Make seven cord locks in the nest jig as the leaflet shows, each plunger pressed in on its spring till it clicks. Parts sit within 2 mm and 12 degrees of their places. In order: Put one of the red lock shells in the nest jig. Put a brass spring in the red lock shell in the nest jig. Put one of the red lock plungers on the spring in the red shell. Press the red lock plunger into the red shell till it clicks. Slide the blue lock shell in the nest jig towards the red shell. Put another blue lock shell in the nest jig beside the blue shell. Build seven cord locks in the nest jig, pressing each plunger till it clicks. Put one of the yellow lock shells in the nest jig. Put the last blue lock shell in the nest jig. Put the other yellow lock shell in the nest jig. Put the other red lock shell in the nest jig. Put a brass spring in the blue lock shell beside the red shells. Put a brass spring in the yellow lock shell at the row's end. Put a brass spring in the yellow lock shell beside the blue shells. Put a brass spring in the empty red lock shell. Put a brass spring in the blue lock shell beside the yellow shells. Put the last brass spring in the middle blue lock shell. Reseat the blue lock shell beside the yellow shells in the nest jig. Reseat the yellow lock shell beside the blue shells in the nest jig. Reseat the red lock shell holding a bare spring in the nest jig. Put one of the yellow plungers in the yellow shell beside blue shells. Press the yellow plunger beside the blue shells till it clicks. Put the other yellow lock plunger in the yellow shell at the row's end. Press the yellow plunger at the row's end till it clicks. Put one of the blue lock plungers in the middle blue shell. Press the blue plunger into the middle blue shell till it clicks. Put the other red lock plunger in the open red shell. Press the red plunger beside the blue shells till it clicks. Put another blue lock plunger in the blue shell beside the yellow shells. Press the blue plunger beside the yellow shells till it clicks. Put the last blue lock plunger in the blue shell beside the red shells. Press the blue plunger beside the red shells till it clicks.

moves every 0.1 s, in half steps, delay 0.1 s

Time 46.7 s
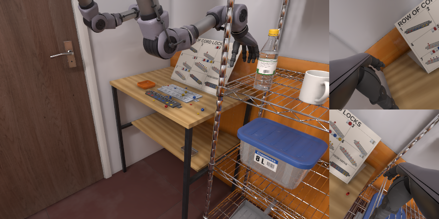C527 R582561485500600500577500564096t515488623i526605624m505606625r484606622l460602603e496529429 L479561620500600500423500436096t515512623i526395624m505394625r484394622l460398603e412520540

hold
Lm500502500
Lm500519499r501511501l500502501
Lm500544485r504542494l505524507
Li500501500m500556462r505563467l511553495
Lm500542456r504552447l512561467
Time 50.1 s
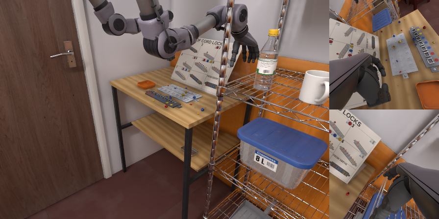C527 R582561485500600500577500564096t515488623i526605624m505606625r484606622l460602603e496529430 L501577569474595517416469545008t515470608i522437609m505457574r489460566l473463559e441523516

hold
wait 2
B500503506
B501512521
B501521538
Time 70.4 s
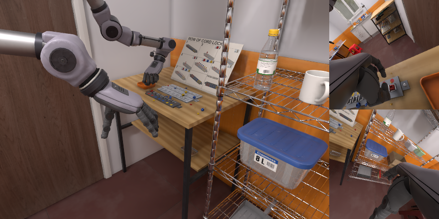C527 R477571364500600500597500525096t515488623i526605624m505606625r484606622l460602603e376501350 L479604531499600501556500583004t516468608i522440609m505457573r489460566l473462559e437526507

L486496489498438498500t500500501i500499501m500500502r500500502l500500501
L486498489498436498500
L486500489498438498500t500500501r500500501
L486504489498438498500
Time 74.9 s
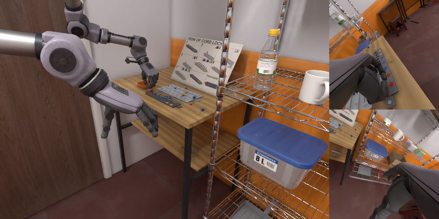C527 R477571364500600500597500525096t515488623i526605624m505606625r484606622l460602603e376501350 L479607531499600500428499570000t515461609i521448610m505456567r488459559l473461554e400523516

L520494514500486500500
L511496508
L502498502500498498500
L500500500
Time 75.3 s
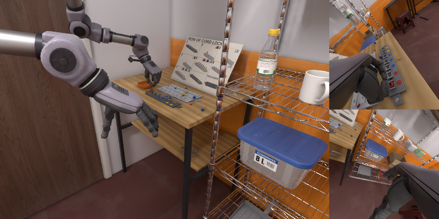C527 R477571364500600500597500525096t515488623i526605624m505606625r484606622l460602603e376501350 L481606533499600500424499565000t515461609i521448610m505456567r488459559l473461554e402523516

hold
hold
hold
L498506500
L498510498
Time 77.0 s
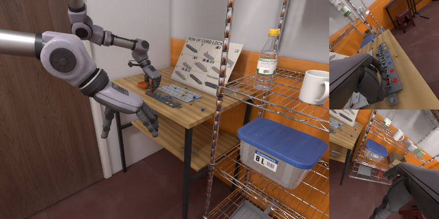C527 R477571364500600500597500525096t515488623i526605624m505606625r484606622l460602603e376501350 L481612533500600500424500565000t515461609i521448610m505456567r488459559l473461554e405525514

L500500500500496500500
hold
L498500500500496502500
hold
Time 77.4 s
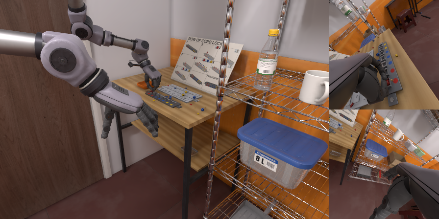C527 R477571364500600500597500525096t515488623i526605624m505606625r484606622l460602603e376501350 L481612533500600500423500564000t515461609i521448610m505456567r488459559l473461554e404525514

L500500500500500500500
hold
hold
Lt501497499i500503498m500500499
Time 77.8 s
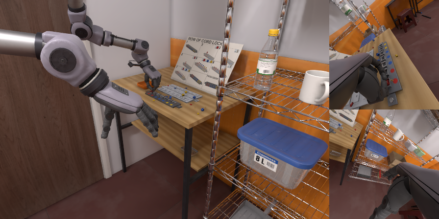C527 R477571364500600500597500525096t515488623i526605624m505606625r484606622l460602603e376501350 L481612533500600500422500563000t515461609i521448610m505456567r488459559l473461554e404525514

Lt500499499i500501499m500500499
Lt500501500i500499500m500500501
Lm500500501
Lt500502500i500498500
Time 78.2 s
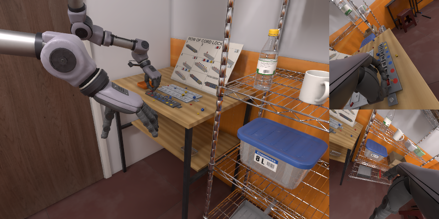C527 R477571364500600500597500525096t515488623i526605624m505606625r484606622l460602603e376501350 L481612533500600500422500563000t515462609i521448610m505456567r488459559l473461554e404525514

Lt500504500i500495500m500500503r500501502l500501502
Lt500506500i501493500m500500504r500501504l500501504
Lt500504500m500500505r500501505l500501504
Lm500500504r500500504l500500503
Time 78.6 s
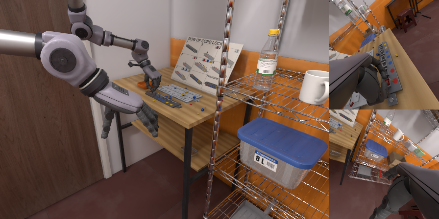C527 R477571364500600500597500525096t515488623i526605624m505606625r484606622l460602603e376501350 L481612533500600500422500563000t515465609i522443610m505457570r489460561l473462556e404525514

Lr500500503
Ll500500501
L500496500m500500501
L500492500
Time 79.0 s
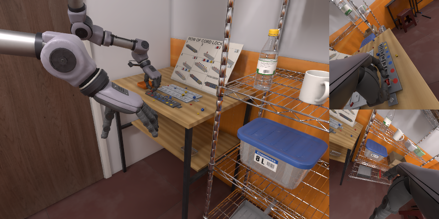C527 R477571364500600500597500525096t515488623i526605624m505606625r484606622l460602603e376501350 L481612533500600500422500563004t515467609i522440610m505457574r489460566l473462559e404525514

L500488500
L500484500
L500484500
L500488500
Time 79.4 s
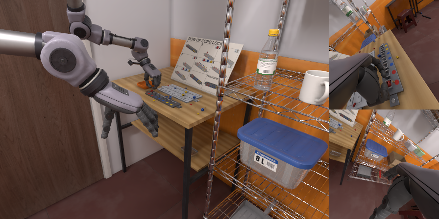C527 R477571364500600500597500525096t515488623i526605624m505606625r484606622l460602603e376501350 L481609533500600500422500563004t515467609i522440610m505457574r489460566l473462559e402524515

L500494500
hold
hold
L500490500
L500478500
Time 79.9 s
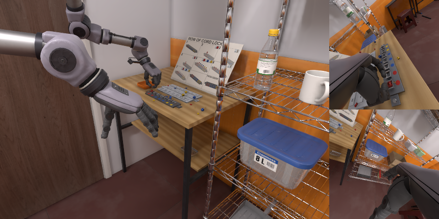C527 R477571364500600500597500525096t515488623i526605624m505606625r484606622l460602603e376501350 L481608533500600500422500563004t515467609i522440610m505457574r489460566l473462559e402524515

L500464500
L500458500
L500470500
hold
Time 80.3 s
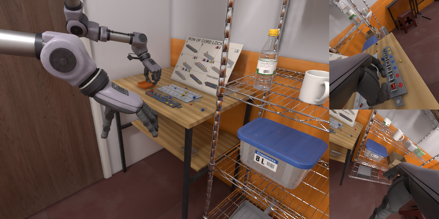C527 R477571364500600500597500525096t515488623i526605624m505606625r484606622l460602603e376501350 L481602533500600500422500563004t515467609i522440610m505457574r489460566l473462559e398522517

hold
hold
B500500499
B501503493
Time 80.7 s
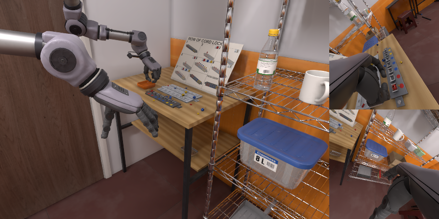C527 R477571364500600500597500525096t515488623i526605624m505606625r484606622l460602603e376501350 L481600533500600500422500563004t515467609i522440610m505457574r489460566l473462559e397521518

B503507481
B505512467
B507517453
B509521443
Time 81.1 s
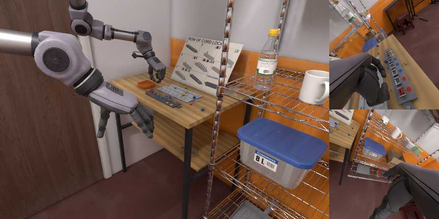C527 R472571364500600500599500516096t515488623i526605624m505606625r484606622l460602603e371501359 L491600532500600500428500570004t515467609i522440610m505457574r489460566l473462559e406521524

B511524432
B512526426
B512527423
B512528422
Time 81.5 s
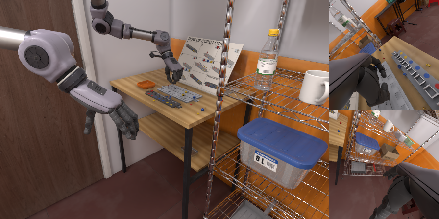C527 R462571365500600500600500496096t515488623i526605624m505606625r484606622l460602603e362501381 L515600526499600500444500583004t515467609i522440610m505457574r489460566l473462559e431522536

B512527424
B512525429
B511523435
B509520445
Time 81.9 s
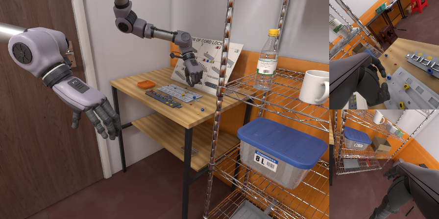C527 R454571369500600500597500477096t515488623i526605624m505606625r484606622l460602603e359501400 L536600516499600500461500592004t515467609i522440610m505457574r489460566l473462559e452522541

B506516456
B504511469
B502506482
hold
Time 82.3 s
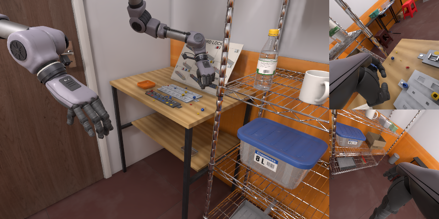C527 R449571372500600500594500466096t515488623i526605624m505606625r484606622l460602603e358501416 L548600509499600500472500596004t515467609i522440610m505457574r489460566l473462559e469522544

hold
hold
hold
hold
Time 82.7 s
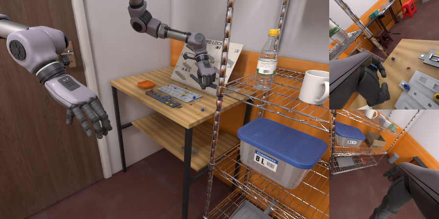C527 R448571372500600500594500465096t515488623i526605624m505606625r484606622l460602603e358501417 L548600508500600500472500596004t515467609i522440610m505457574r489460566l473462559e470521544

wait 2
R500508500e500508500 L500508500e500508500
R500520500e500520500 L500520500e500520500
R500526500e500528500 L500526500e500528500
R500518500e500518500 L500518500e500518502
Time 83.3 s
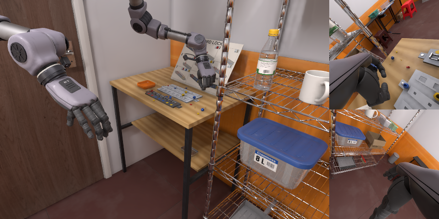C527 R448573372500600500594500465096t515488623i526605624m505606625r484606622l460602603e358503417 L548602508500600500472500596004t515467609i522440610m505457574r489460566l473462559e470523543

hold
hold
R500500500
hold
hold
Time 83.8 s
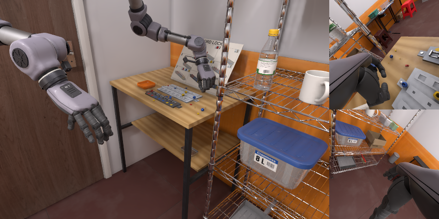C527 R448576372500600500594500465096t515488623i526605624m505606625r484606622l460602603e358505417 L548605508500600500472500596004t515467609i522440610m505457574r489460566l473462559e470526544

L497498495500504500500
L492496490500512500500
L483498483500520500500
L478500477500526500500
L473502472500532500500
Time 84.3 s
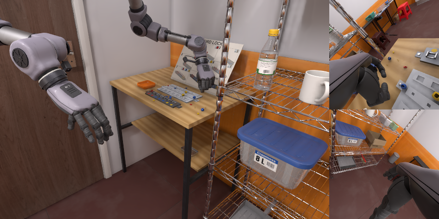C527 R448576372500600500594500465096t515488623i526605624m505606625r484606622l460602603e358505418 L546604506500600500480500598004t515467609i522440610m505457574r489460566l473462559e470526543

L471504470500536500500
L471508470500536500500
L469510470500536502500
L471514472500534502500
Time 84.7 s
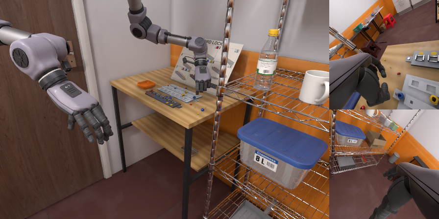C527 R448576372500600500594500465096t515488623i526605624m505606625r484606622l460602603e358505418 L540605500500600500504500600004t515467609i522440610m505457574r489460566l473462559e470529538

L475520473500530500500
L480524478500524500500
L485528483500518500500
L491522492500510500500
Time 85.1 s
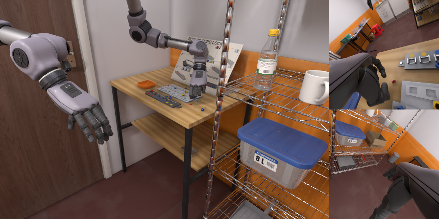C527 R448576372500600500594500465096t515488623i526605624m505606625r484606622l460602603e358505418 L535609495500600500525500597004t515467609i522440610m505457574r489460566l473462559e470533530

L496514497
hold
hold
L500500500
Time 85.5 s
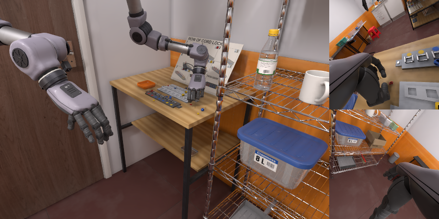C527 R448576372500600500594500465096t515488623i526605624m505606625r484606622l460602603e358505418 L534612494500600500530500595004t515467609i522440610m505457574r489460566l473462559e471534527

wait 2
L498506502
L493514503
L491520502502500502500
L494520501
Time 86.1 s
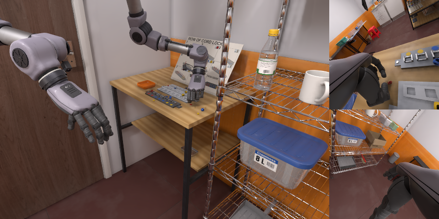C527 R448576372500600500594500465096t515488623i526605624m505606625r484606622l460602603e358505417 L533614494500600500530500596004t515467609i522440610m505457574r489460566l473462559e471534526

L498518500
L500514500
L500512502
L500508500
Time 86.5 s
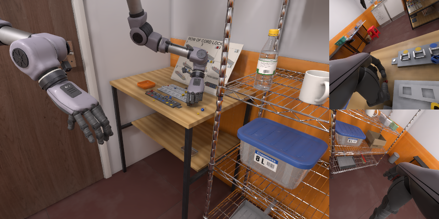C527 R448576372500600500594500465096t515488623i526605624m505606625r484606622l460602603e358505418 L532617494499600500530500595004t515467609i522440610m505457574r489460566l473462559e472534525

L500504500
hold
Lt501498500i500502500
Lt500495500i499505500
hold
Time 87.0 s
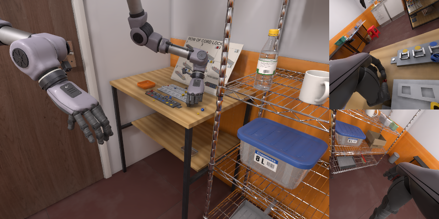C527 R448576372500600500594500465096t515488623i526605624m505606625r484606622l460602603e358505418 L532618494499600500530500595001t516466608i522442610m505457574r489460566l473462559e472534524

Lt500496500i500505500
Lt500497500i499505500
Lt500500499i500502499
Lt501499498i500502498m500500497r500500498l500500498
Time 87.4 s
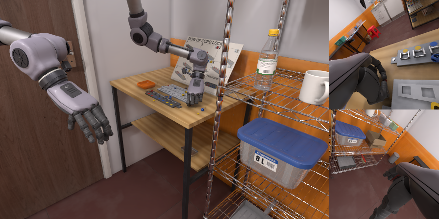C527 R448576372500600500594500465096t515488623i526605624m505606625r484606622l460602603e358505418 L532618494499600500530500596000t515463609i521446610m505457574r489460566l473462559e472534524

Lt501498498r500500497
Lt501496499i500504499m500500497l500500497
Lm500500497r500500497
Lm500500497r500500497l500500498
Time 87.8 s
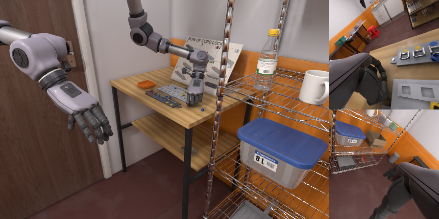C527 R448576372500600500594500465096t515488623i526605624m505606625r484606622l460602603e358505417 L532618494499600500530500596000t515463608i521446610m505457571r489460563l473462557e472534524

Li500503498m500500497l500499498
Lm500500497r500499498
L500500500
L500488500
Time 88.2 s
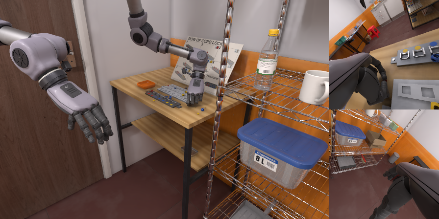C527 R448576372500600500594500465096t515488623i526605624m505606625r484606622l460602603e358505417 L532618494499600500530500596000t515463608i521446610m505457567r489459560l473461554e472534524

L496476497
L489468492500492500500
L479466482500484500500
L469472472500476500500
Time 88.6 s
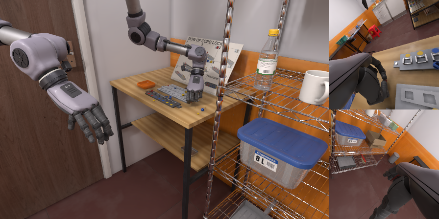C527 R448576372500600500594500465096t515488623i526605624m505606625r484606622l460602603e358505417 L531613493499600501526499597000t515463608i521446610m505457567r488459560l473461554e469534527

L462478464498468500500
L460488462498466500500
L460494462500466498500
L461500460500466498500
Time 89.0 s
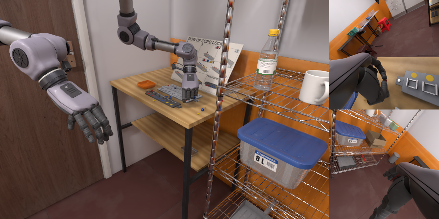C527 R448576372500600500594500465096t515488623i526605624m505606625r484606622l460602603e358505417 L523609486500600500504500600000t515463608i521446610m505457567r488459560l473461554e456534528

L459504460498466500500
L458510462498466500500
L462514464500468498500
L466518467500472498500
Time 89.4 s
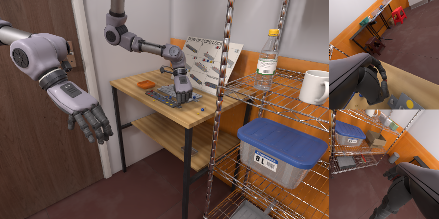C527 R448576372500600500594500465096t515488623i526605624m505606625r484606622l460602603e358505418 L515610478500600500480500598000t515463608i521446610m505457567r488459560l473461554e441534521

L472522474500478500500
L481528484500486500500
L492526490500492500500
L497522495
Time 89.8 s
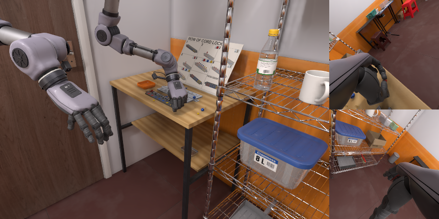C527 R448576372500600500594500465096t515488623i526605624m505606625r484606622l460602603e358505418 L510615474500600500466500594000t515463608i521446610m505457567r488459560l473461554e433533513

L500514498
L500510500
L500506500t500498499l500500499
L500504500t500499500i500501500l500500499
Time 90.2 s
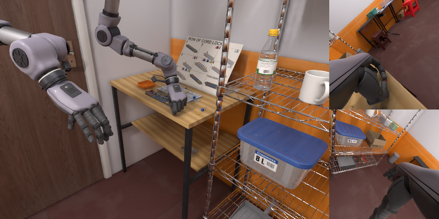C527 R448576372500600500594500465096t515488623i526605624m505606625r484606622l460602603e358505418 L510618473500600500465500594000t515463608i521446610m505457567r488459560l473461554e434533511

Lt500501500i500499500l500500501
Ll500500501
Lt500502500i500499500
Li500498500
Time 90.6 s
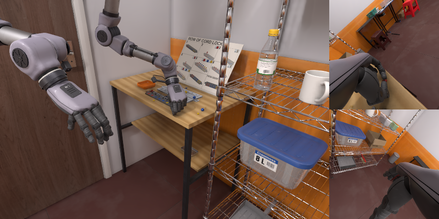C527 R448576372500600500594500465096t515488623i526605624m505606625r484606622l460602603e358505418 L510618473500600500465500594000t515464608i522446610m505457567r488459560l473461555e434533511

Lt500504500i500496500
Lt500505500i500494500
Lt500505500
Li500496500
